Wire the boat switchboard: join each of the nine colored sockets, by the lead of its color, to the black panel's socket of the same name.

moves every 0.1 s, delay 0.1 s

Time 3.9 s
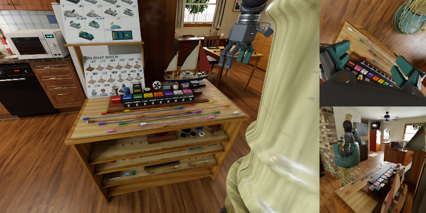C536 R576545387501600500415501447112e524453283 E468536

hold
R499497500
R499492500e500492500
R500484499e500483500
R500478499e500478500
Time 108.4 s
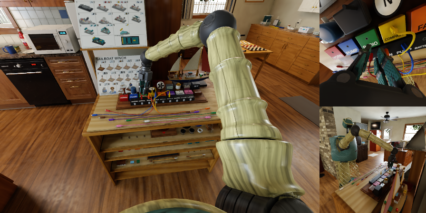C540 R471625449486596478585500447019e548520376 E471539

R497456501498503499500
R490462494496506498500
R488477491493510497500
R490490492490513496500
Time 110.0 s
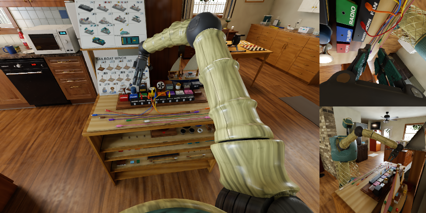C540 R460609441474578444524449418022e537523378 E471539

R493500493489515496500
R493501493489515496500
R493501494489515496500
R492501494489515496504
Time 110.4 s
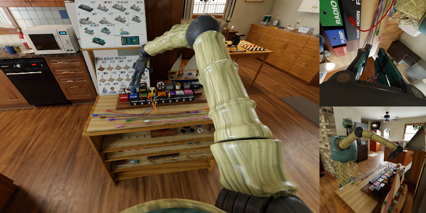C540 R457609439464570438499433426022e537525379 E471539

R492501493489515497500
R492501493489515497500
R492501494489516496500
R492501493489515496500
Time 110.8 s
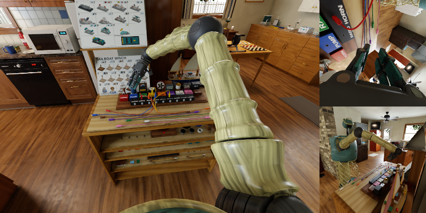C540 R453610436453561437480423440026e539526379 E471539

R492502493489515496500
R492502493489515496504
R492501494489515496500
R492501494489515496505
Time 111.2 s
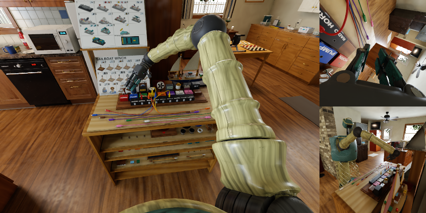C540 R450611433444555438465417457029e541525379 E471539

R492502493490515496500
R491502493490515496500
R491502493489516496500
R492503494489516496503
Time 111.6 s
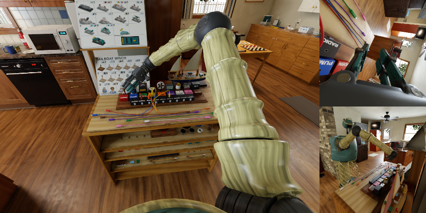C540 R446612431434550444452414481031e544523378 E471539

R492502494489515496500
R492502494489515496500
R492503493489515496500
R492503493490515496503
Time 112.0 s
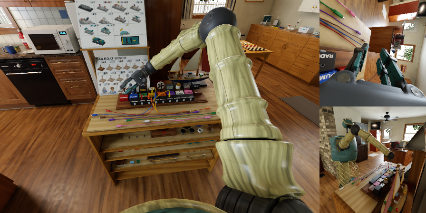C540 R443613428423545454445417510034e548519376 E471539

R492503494490515496500
R491503494489515496500
R491503493489515495500
R491503494489515495503
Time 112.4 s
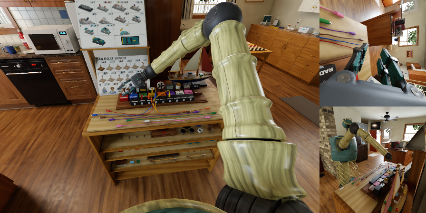C540 R439615426418543463445423533037e549517375 E471539

R492503494489515496500
R492504494490515496500
R492503494490515496500
R492503494489515496503
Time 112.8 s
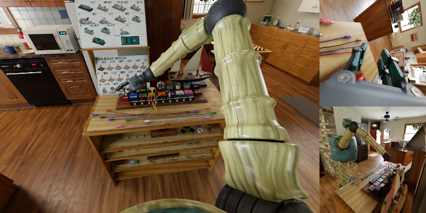C540 R435617423413544477452435559040e550512372 E471539

R492504494489515496500
R492504494489515496500
R492503495489515495500
R492503495489516495503
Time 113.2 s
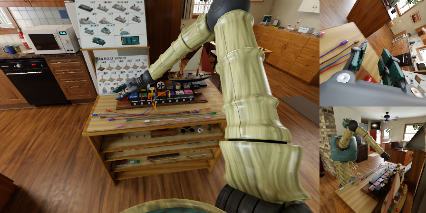C540 R432618421412547490464450579043e550509370 E471539

R492504494490516496500e495491494
R492505494490515496500e494492495
R492504494489515496500
R492504494490514496500
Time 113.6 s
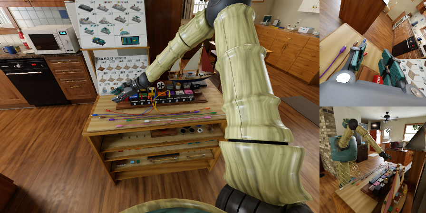C540 R429621419414551502482465592046e548505368 E471539

R495502496494509497500
hold
hold
hold
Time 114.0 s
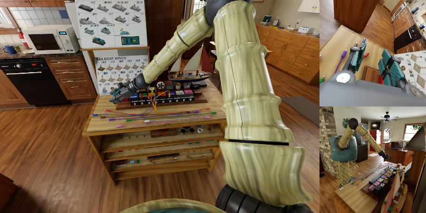C540 R428621418416554506488471595046e547504367 E471539

R492505496495506499503
R482511490491511497503
R472517486494509497500
R468521487498504499500e489524515
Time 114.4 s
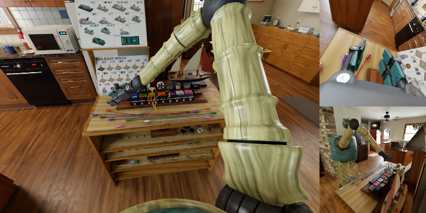C540 R421625415418557511498479598049e544507369 E471539

R473521495e485523514
R481516503500500500500e484516509
R490508504e491509505
hold
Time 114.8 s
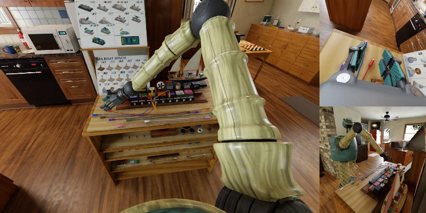C540 R412632414419557511499480598049e539514373 E471539

hold
hold
hold
hold
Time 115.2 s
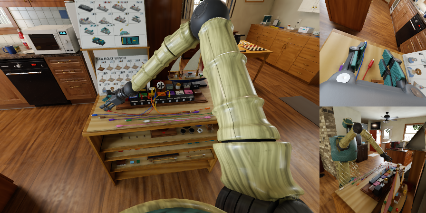C540 R412632414419557511499479598049e538515373 E471539

hold
hold
R499502501499502502483
R499505503498504504468
R501508504496506506500
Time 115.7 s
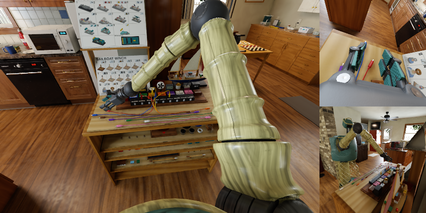C540 R412633415418556512501481598032e541518376 E471539

R501510505495508508500
R501512505495510510500
R500513506494511511500
R501513506494511510500
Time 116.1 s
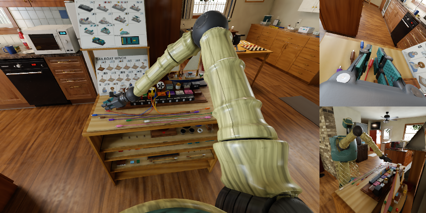C540 R412638417413546519516489598017e540524378 E471539

R501512506495510509500
R501512505496508507500
R500512503497505506500
R498512502499503503500
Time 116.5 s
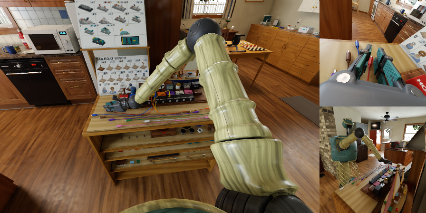C540 R413643419411537527529499596017e538530381 E471539

R498512501500502501500
R498506500
hold
hold
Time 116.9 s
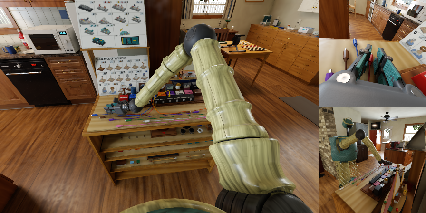C540 R412646420411535529531500595017e536532382 E471539

R500503499499500500491
R500503499499500500491
R500503499500499499483
hold
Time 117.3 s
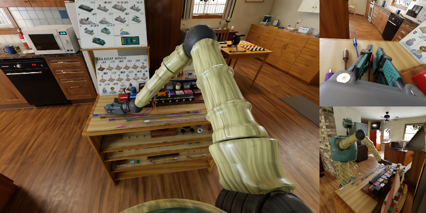C540 R412646420411535529531500595011e536532382 E471539

hold
hold
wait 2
R499494500500499499500
R500485500502496499500
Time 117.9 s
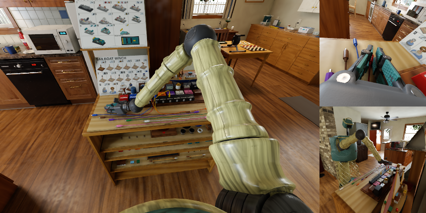C540 R412646420411535529531500595011e537531381 E471539

R500479501505491499500
R502479503507487499500
R503481506507485498500e518498500
R504482507507484497500e506490496
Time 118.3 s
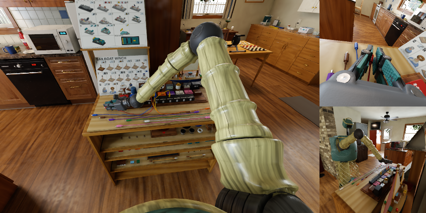C540 R413638421408535519517492598011e544530381 E471539

R503482507507484495500e491480491
R504483507507484493500e476473487
R505483509506484491500
R506483510505484490500
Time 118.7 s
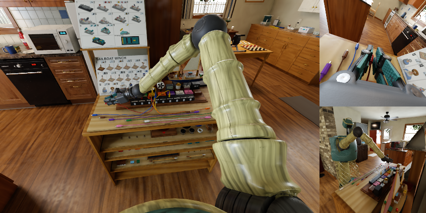C540 R415631424409541501492482598011e536520376 E471539

R506484511505485489500
R506485511505485488500
R505485511505486487500
R505486512505488486500
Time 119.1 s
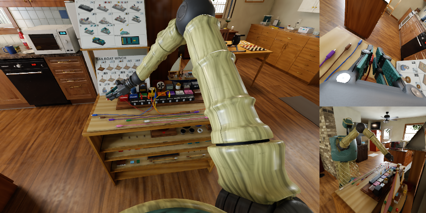C540 R418624429419556484467478592011e520510368 E471539

R505487512506489486500
R506487511506489486500
R506489511506490485500
R505490511506492484500
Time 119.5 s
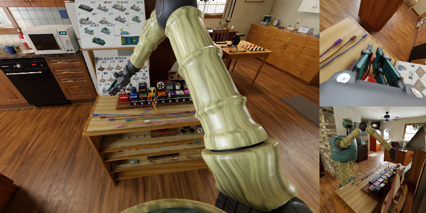C540 R420619434433571478450479584011e509507363 E471539

R504491510507493483500
R505491509507493483500
R505492509508494483500
R505493509508495484500
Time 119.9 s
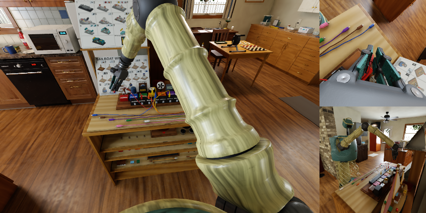C540 R424615439457588480436486575011e491506354 E471539

R504494508509496484500
R503495508509496484500e463505479
R503496508510497483500e463506478
R503497507511497483500e465507477
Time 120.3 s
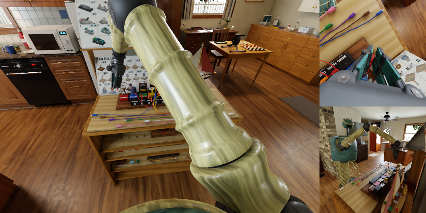C540 R426613443481598490429493570011e477507346 E471539

R503497506512498484500e469505477
R503498505512499485500e477503481
R502499504512499486500e484500485
R502500503513499486500e486499486
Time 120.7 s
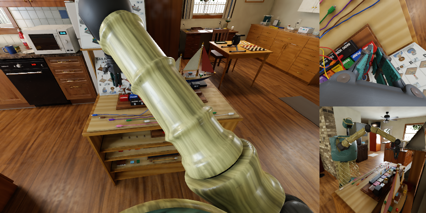C540 R428611446504600507426498568011e468508338 E471539

R502501504513500486500e484502485
R501503503512500488500e483505486
R500509501509500492500e489505493
R500514500505500496500e497504501
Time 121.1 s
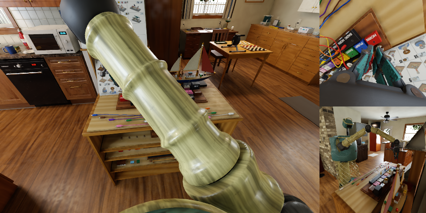C540 R429612448522595524426500567011e462509333 E471539

R500512500e501503504
Re501501503
hold
hold
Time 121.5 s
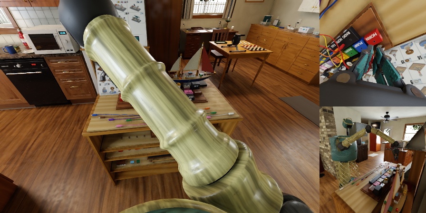C540 R429616448524593526426500567011e462510334 E471539

R500500499
hold
hold
hold
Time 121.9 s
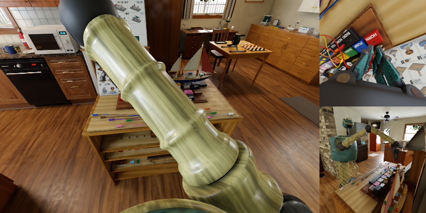C540 R429616448524593526426500567011e462510334 E471539

hold
R499507499e504501506
R498516499499500500500e508504512
R498523499e509507516
R498526499499500501500e509508516
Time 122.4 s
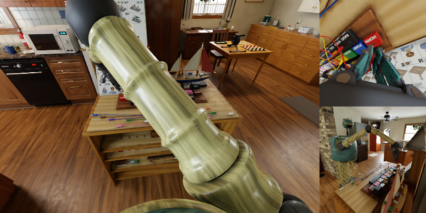C540 R428621448524594526426500567011e465512338 E471539

R499524499e504509512
R500519499e499509507
R500513499e498506504
R500511499
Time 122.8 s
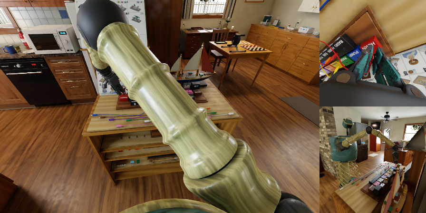C540 R428630447523594525426500567011e466515342 E471539

R500508500
R500507500
R500504500
hold
